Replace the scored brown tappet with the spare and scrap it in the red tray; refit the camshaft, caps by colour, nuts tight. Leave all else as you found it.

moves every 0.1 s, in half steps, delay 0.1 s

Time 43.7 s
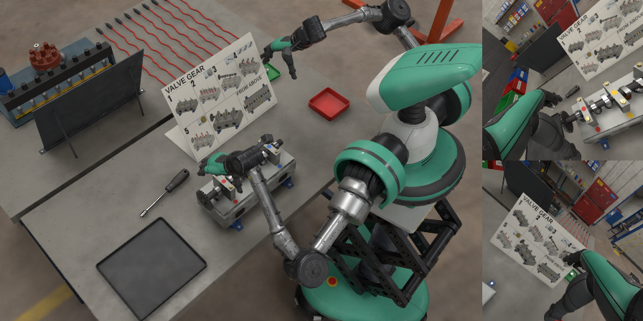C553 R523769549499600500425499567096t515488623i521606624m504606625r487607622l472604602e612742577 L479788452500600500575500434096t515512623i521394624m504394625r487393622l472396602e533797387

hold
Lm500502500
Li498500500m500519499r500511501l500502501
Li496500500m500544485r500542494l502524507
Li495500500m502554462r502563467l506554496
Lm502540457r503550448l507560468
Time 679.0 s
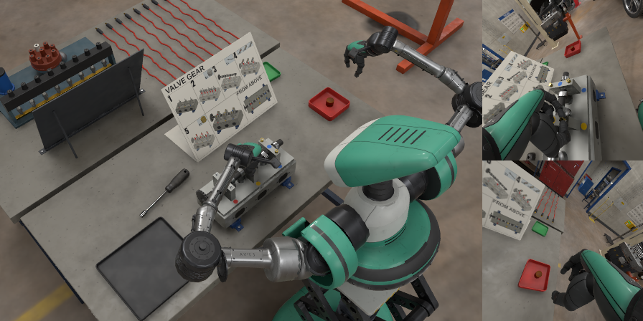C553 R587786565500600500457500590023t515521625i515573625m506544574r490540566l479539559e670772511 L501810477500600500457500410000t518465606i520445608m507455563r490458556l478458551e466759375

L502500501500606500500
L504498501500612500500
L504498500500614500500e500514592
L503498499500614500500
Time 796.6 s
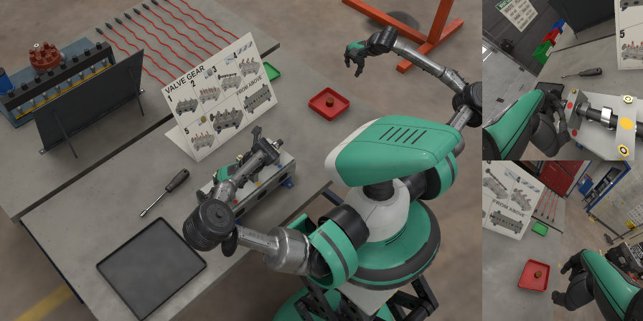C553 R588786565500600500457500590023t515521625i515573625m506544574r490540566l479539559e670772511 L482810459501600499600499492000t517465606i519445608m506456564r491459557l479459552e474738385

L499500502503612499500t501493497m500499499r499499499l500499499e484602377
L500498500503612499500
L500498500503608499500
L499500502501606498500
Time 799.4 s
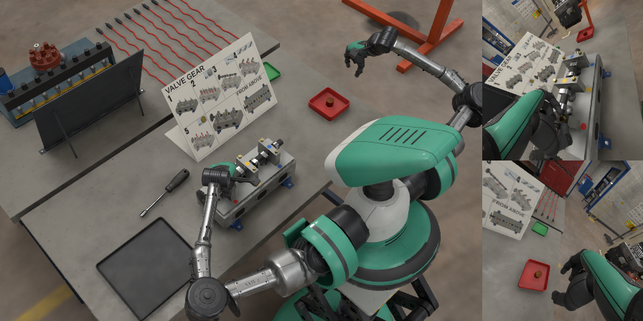C553 R588786565500600500457500590023t515521625i515573625m506544574r490540566l479539559e670772511 L482811459500600499507499400008t518470607i518437608m506457574r490460565l478461559e472769352

L503500499500398500500
L501498498499394502500
L503500499499390502500
L503500499499388502500e485426608
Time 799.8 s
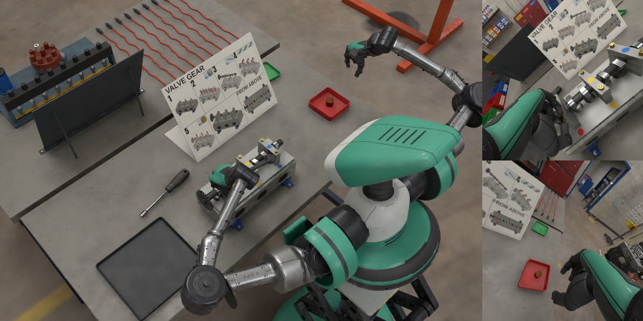C553 R588786565500600500457500590023t515521625i515573625m506544574r490540566l479539559e670772511 L482811459501600500567499426008t518470607i518437608m506457574r490460566l478461560e470763357

L503498499497386503500
L503498499497386503500e504436627
L504500500497386501500
L504500500497386501500t499495500i500505500e528446609
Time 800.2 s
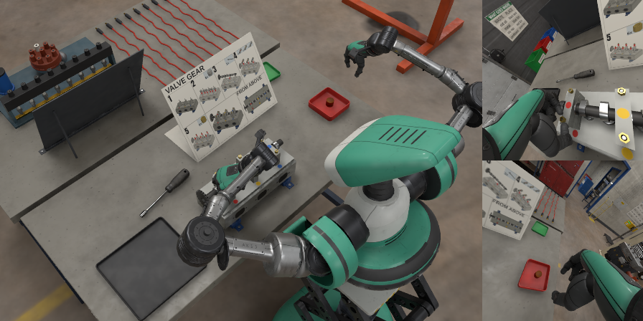C553 R588787565500600500457500590023t515521625i515573625m506544574r490540566l479539559e670772511 L483810459501600501599499511008t518470607i518437608m506457574r490460566l478461560e469747386

L504500500497386501500e539444596
L504498500497394503500t500496499i501505500e538452574
L504498500497416501500t501502499i501506499e534466553
L502498501498432499500e527472536
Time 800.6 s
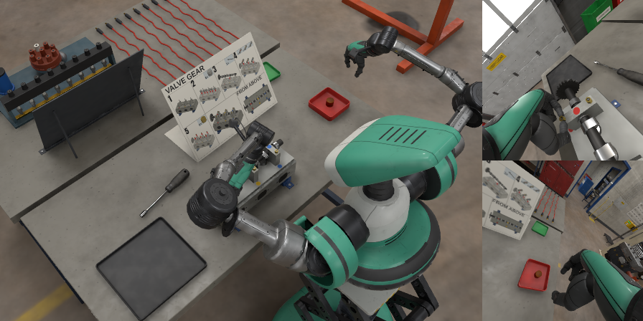C553 R588787566500600500457500590023t515521625i515573625m506544574r490540566l479539559e670772511 L484811459499600500566500575001t518466606i519442608m506457574r490460566l478461560e477737402

L502500501498438499500t500501499i500502498e537464533
L502498501500458500500t500496498i501503497m500500498r500500498l501500498e542456524
L502498501500482500500t500493497i501505496m500500497r500500497
Li501506497m500500497r500500497l501500497
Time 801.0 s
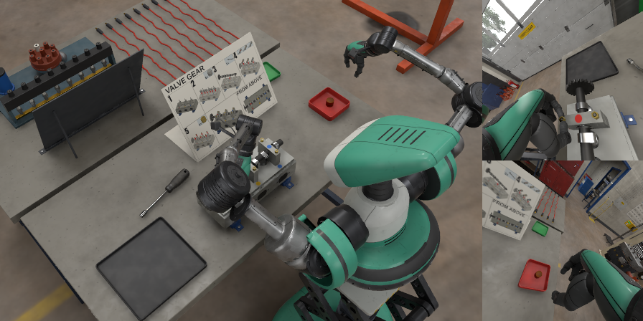C553 R588786565500600500457500590023t515521625i515573625m506544574r490540566l479539559e670772511 L484811459500600500540500592000t518466605i519443607m507457572r490460564l479461558e484731407

Lt500496499m500500497r500500497
L500498500500502500500t500496499i501507497m500500497r500500497l500500498
L500498500500534500500t500497499i501505498m500500497r500500497l500500498
L498498499500578500500t500499499i500503498m500500497r500500497l500500498e501486468
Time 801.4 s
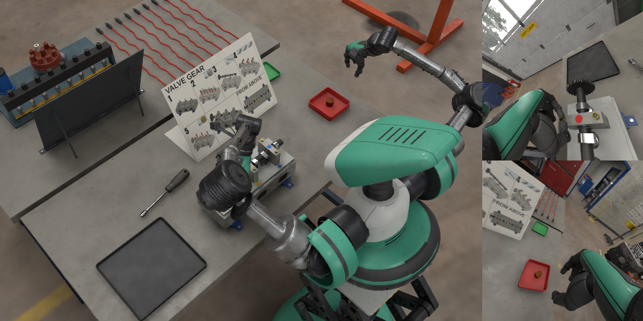C553 R588786565500600500457500590023t515521625i515573625m506544574r490540566l479539559e670772511 L484811459500600499548501588000t518465606i519444608m507457569r490460561l479461555e483730406

L496500499501606498500i501504498m500500497l500499498
L496500499501614498500t500498499m500500497r500499498l500499498e465520427
L498500499500614500500t500497498i501505497l500499498e448548412
L498500499502612501500t500496498i501506497m500499498r500499498e445570401
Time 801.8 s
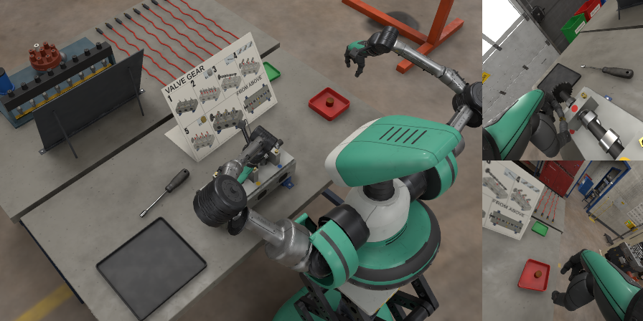C553 R588786565500600500457500590023t515521625i515573625m506544574r490540566l479539559e670772511 L483811459500600499597500526000t518465606i519444608m507457565r490459558l478459553e477734391

L497500501503612499500t500495498i501507496l500499499e450590387
L497500501503612499500t500494498r499499499l500499499
L500500500503614499500m500499499e485602379
L500498500502614501500t500493497i502508496r500499499
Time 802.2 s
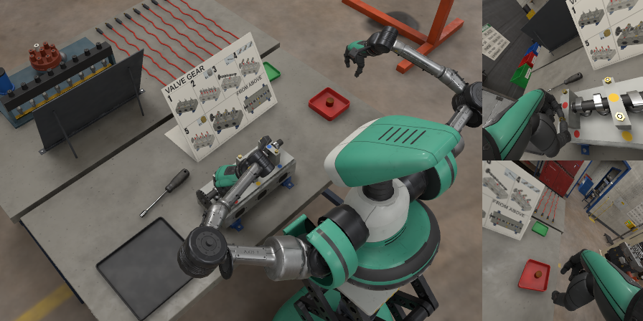C553 R588786565500600500457500590023t515521625i515573625m506544574r490540566l479539559e670772511 L482811459501600499584499446000t518465606i519444608m507456564r490459557l478458551e470753367

L499500502502610501500r500498499
L499500502503604499500
L502500501501602498500
L502500501501600498500
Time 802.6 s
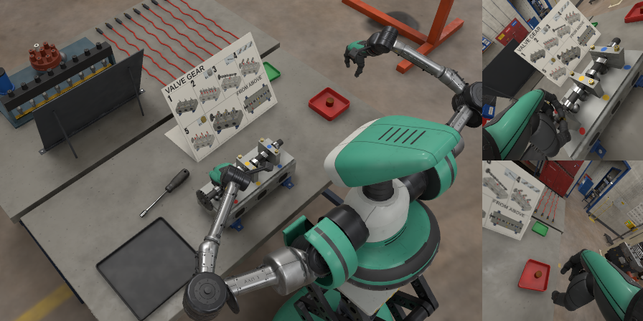C553 R588786565500600500457500590023t515521625i515573625m506544574r490540566l479539559e670772511 L482811459499600499521499402000t518465606i520444608m507455563r490457556l478458551e472767352

L502500501501598498500
L502500501501600496500
L502500501501602496500
L502500501501606498500
